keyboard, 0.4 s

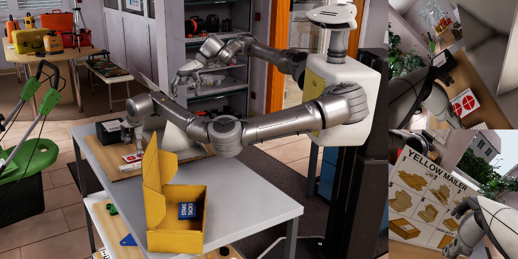R -45 485 1538, -7 100 -1, -98 -7 -17, 74, tips 11 6 134, 26 97 136, 7 96 135, -11 43 71. L -247 630 1320, -1 100 2, 54 2 -84, 99, tips 9 6 134, 26 -109 136, 7 -109 135, -10 -44 71. Base. Camera 692, -1 39 92, 100 2 0

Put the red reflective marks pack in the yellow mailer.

L> d1 f7 w1 x13 thumb 2 -8 -1 index 0 5 0 middle 0 8 0
